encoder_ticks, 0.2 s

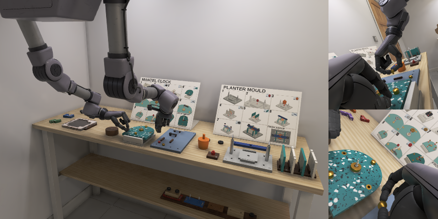R joints -2 -1 81 27 -52 -37, 424 -182 62, -7 13 -99, 89 46 0, 1, tips 15 35 108, 22 58 109, 5 45 62, -12 43 56, -28 40 51. L joints 9 -5 51 80 -66 -100, 383 -25 64, 1 -65 -76, -43 68 -59, 0, tips 14 -42 124, 21 -52 125, 5 -43 68, -12 -41 60, -27 -38 55. Torso joints 790. Base. Camera -583 -650 511, 88 38 -28, 40 -92 2
2027,2033,2975,2357,1455,1632,1,15,35,108,22,58,109,5,45,62,-12,43,56,-28,40,51,2155,1989,2630,2961,1299,915,0,14,-42,124,21,-52,125,5,-43,68,-12,-41,60,-27,-38,55,790,0,0,2048

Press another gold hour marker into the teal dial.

2062,2031,2952,2397,1391,1529,0,17,41,106,21,53,106,5,45,63,-12,43,56,-27,40,51,2154,1989,2631,2960,1299,918,0,15,-47,123,21,-47,124,5,-43,69,-11,-41,61,-27,-38,55,790,0,0,2048
